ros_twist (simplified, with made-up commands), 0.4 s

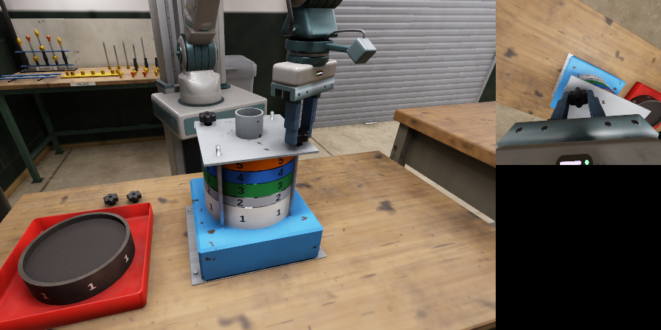R 631 -70 275, 0 0 -100, 19 -98 0, 33. Base. Camera 943 -386 461, -72 48 -50, 55 83 1

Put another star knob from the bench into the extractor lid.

twist: {linear: {x: -0.002, y: -0.001, z: 0.002}, angular: {x: 0.00, y: -0.02, z: -2.18}}
gripper: {position: 0.000}
cmd_vel: {linear: {x: 0.000, y: 0.000}, angular: {z: 0.000}}
